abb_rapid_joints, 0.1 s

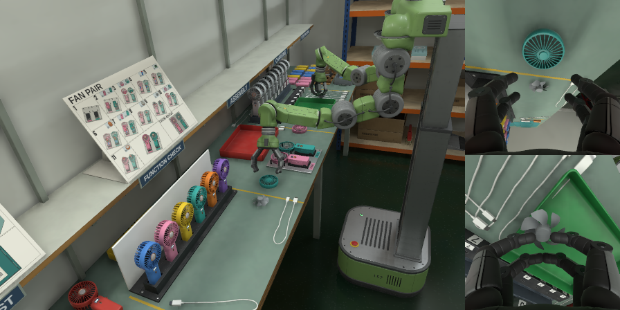R joints 33 5 51 53 135 136 -37, 501 -436 77, 8 6 -99, -71 70 -1, 19, tips 18 -17 131, 18 19 131, -18 6 130, -18 -6 130. L joints 17 -3 64 42 13 -121 29, 503 446 86, -8 46 -88, -99 -17 0, 85, tips 18 53 147, 18 -48 147, -18 -48 147, -18 48 147. Torso joints 713. Base. Camera 30 1581 913, 42 -75 -51, -90 -43 -10
T_ROB_R: MoveAbsJ [32.6,4.7,50.6,53.3,135.0,135.6,-37.1], vmax, fine, tool0;
T_ROB_R: g_MoveTo 19.4;
T_ROB_R: Set_thumb [18.1,-16.5,131.3];
T_ROB_R: Set_index [18.4,18.9,130.8];
T_ROB_R: Set_middle [-18.4,5.8,130.3];
T_ROB_R: Set_ring [-18.4,-5.7,130.2];
T_ROB_L: MoveAbsJ [16.6,-3.0,63.5,41.5,13.1,-120.6,29.5], vmax, fine, tool0;
T_ROB_L: g_MoveTo 85.2;
T_ROB_L: Set_thumb [18.4,53.4,146.6];
T_ROB_L: Set_index [18.4,-47.8,146.7];
T_ROB_L: Set_middle [-18.4,-47.6,146.6];
T_ROB_L: Set_ring [-18.4,47.9,146.6];
Set_torso [713.2];
Set_base [0.0,0.0,0.0];

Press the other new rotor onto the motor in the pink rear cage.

T_ROB_R: MoveAbsJ [24.8,-2.7,54.6,59.0,132.4,139.3,-31.8], vmax, fine, tool0;
T_ROB_R: g_MoveTo 4.4;
T_ROB_R: Set_thumb [18.1,-10.5,128.4];
T_ROB_R: Set_index [18.4,10.1,127.1];
T_ROB_R: Set_middle [-18.4,-1.5,126.5];
T_ROB_R: Set_ring [-18.4,1.6,126.4];
T_ROB_L: MoveAbsJ [22.7,-0.2,62.0,41.9,18.0,-119.7,21.3], vmax, fine, tool0;
T_ROB_L: g_MoveTo 67.7;
T_ROB_L: Set_thumb [18.4,45.3,146.6];
T_ROB_L: Set_index [18.4,-35.7,135.4];
T_ROB_L: Set_middle [-18.4,-35.0,135.4];
T_ROB_L: Set_ring [-18.4,35.3,135.4];
Set_torso [712.3];
Set_base [-0.1,0.0,0.0];
